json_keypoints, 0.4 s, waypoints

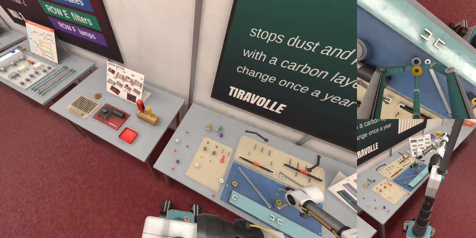R 243 -604 61, 0 -1 -100, 29 96 -1, 26, tips 0 -19 199, 18 10 199, -17 10 199. Base. Camera 44 -4 1183, 55 8 -83, 13 -99 -1
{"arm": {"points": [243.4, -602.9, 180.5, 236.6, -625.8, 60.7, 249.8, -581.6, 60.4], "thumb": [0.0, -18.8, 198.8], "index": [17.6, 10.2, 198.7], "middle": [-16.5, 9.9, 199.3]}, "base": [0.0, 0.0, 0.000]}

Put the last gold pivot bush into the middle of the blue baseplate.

{"arm": {"points": [233.1, -607.0, 175.8, 228.4, -622.8, 55.9, 237.5, -592.8, 55.7], "thumb": [0.0, -9.0, 196.5], "index": [3.7, 1.6, 193.3], "middle": [-3.5, 2.1, 194.3]}}
